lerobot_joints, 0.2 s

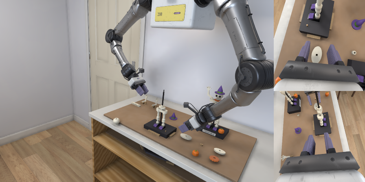R joints 20 54 -97 113 74 -18 111, 117 -124 1009, -20 75 -63, 96 26 1, 30. L joints 13 41 -118 89 -78 -32 -78, 28 148 879, 22 -67 -71, -95 -31 0, 52. Torso joints 764. Base. Camera 757 718 1366, -54 -78 -32, -83 56 5
{"right_j1.pos": 20.4, "right_j2.pos": 53.6, "right_j3.pos": -97.2, "right_j4.pos": 113.2, "right_j5.pos": 74.3, "right_j6.pos": -17.9, "right_j7.pos": 111.2, "right_grip.pos": 31, "left_j1.pos": 12.7, "left_j2.pos": 40.7, "left_j3.pos": -118.1, "left_j4.pos": 88.9, "left_j5.pos": -78.5, "left_j6.pos": -31.9, "left_j7.pos": -78.0, "left_grip.pos": 55, "t1.pos": 764.2, "forward.pos": 0.0, "left.pos": 0.0, "turn_left.pos": 0.0}

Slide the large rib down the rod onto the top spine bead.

{"right_j1.pos": 20.4, "right_j2.pos": 53.6, "right_j3.pos": -97.3, "right_j4.pos": 113.2, "right_j5.pos": 74.3, "right_j6.pos": -17.9, "right_j7.pos": 111.1, "right_grip.pos": 31, "left_j1.pos": 13.6, "left_j2.pos": 40.6, "left_j3.pos": -119.4, "left_j4.pos": 86.6, "left_j5.pos": -83.5, "left_j6.pos": -30.0, "left_j7.pos": -74.1, "left_grip.pos": 55, "t1.pos": 764.2, "forward.pos": 0.0, "left.pos": 0.1, "turn_left.pos": 0.0}
